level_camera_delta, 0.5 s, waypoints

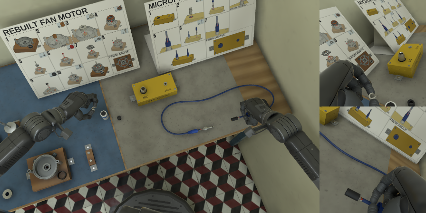R 318 1029 301, -10 99 -2, -27 -1 96, 0, tips 17 38 106, 19 52 108, 7 44 63, -10 41 57, -21 40 52. L -228 989 316, 48 87 9, -36 29 -89, 2, tips 18 -34 106, 19 -57 108, 6 -45 62, -10 -43 56, -22 -42 51. Base. Camera 1876, 0 95 31, 100 0 0

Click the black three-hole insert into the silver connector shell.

R425453522523471465501t503519488i504482486m500501499r499503498l500501499 L500501501500500500498t501491496i502510493m500500500r500500500l501500500 B500500500
